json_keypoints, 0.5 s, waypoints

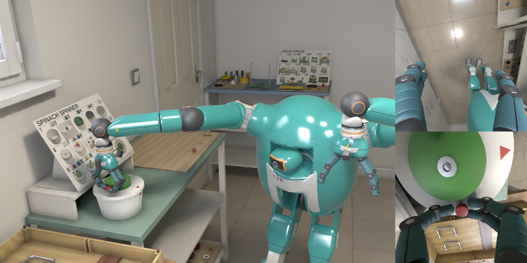R 571 -514 116, 1 -1 -100, -6 100 -2, 21, tips 0 -20 130, 12 18 131, -12 18 130. L 390 260 234, 0 0 -100, 0 -100 0, 126, tips 0 75 145, 12 -74 147, -12 -74 147. Base. Camera 1474 478 775, -79 -52 -33, -54 84 -5
{"right": {"points": [570.0, -511.8, 236.1, 572.6, -534.2, 116.5, 570.3, -493.0, 115.8], "thumb": [0.0, -20.3, 129.6], "index": [11.5, 18.1, 130.5], "middle": [-11.5, 18.1, 130.3]}, "left": {"points": [390.4, 259.8, 354.2, 390.5, 186.7, 234.2, 390.4, 332.8, 234.1], "thumb": [0.0, 75.1, 145.5], "index": [11.5, -74.0, 146.6], "middle": [-11.5, -74.0, 146.6]}, "base": [0.0, 0.0, 0.000]}

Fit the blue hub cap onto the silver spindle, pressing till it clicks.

{"right": {"points": [554.3, -518.5, 263.9, 556.0, -543.6, 144.2, 555.2, -496.9, 143.5], "thumb": [0.0, -22.4, 129.6], "index": [11.5, 21.4, 130.5], "middle": [-11.5, 21.1, 130.3]}, "left": {"points": [390.4, 259.8, 354.1, 390.4, 186.7, 234.2, 390.3, 332.8, 234.1]}, "base": [-0.1, -0.2, 0.000]}
